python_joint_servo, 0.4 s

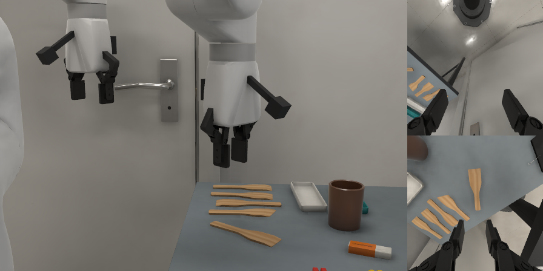R joints -38 0 43 122 1 59 97, 516 -281 140, -1 0 -100, -100 3 1, 38. L joints 24 4 13 104 -1 71 -143, 461 34 214, 0 0 -100, 0 100 0, 89. Camera -67 -736 318, 73 65 -20, 66 -75 0
right.servo_j([-0.655, -0.007, 0.758, 2.127, 0.011, 1.024, 1.698])
right.gripper.move(0.038)
left.servo_j([0.421, 0.073, 0.223, 1.823, -0.017, 1.247, -2.494])
left.gripper.move(0.089)

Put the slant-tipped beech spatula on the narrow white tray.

right.servo_j([-0.574, 0.246, 0.779, 2.058, -0.215, 0.918, 1.433])
left.servo_j([0.420, 0.073, 0.222, 1.822, -0.017, 1.248, -2.494])
